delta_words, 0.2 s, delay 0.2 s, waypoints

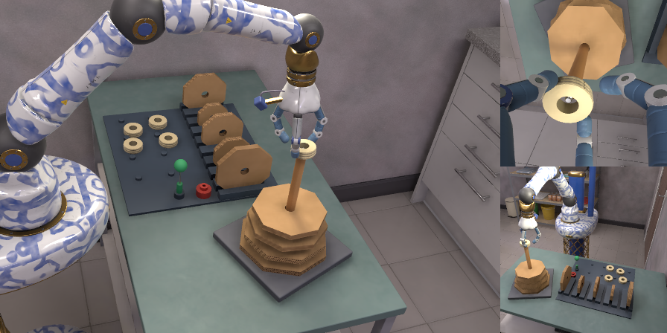R 188 768 1034, 10 99 -7, 13 6 99, 52, tips 0 -38 147, 24 13 144, -32 19 147. Base. Camera 1091, 7 63 77, 99 -11 0

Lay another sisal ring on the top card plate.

R down 33 tipnear 3 tipright 4 close 15t500508498i500500500m507491498 B500499500
